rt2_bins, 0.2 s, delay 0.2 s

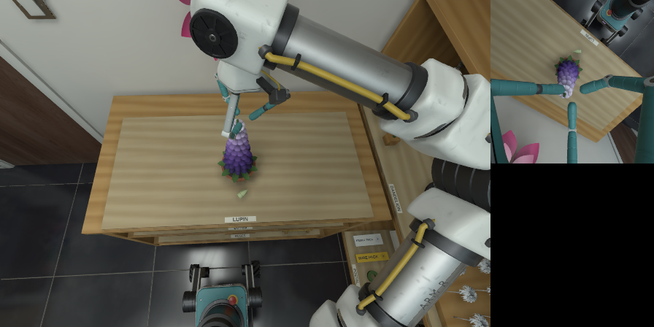R 524 -109 1150, 0 0 -100, -10 100 0, 27, tips 0 -20 168, 18 10 167, -17 10 168. Base. Camera 236 -91 1587, 40 -4 -91, -5 -100 2

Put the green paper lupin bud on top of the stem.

0 128 128 128 128 128 128 216 128 128 128 128 128 128 128 128 128 112 91 128
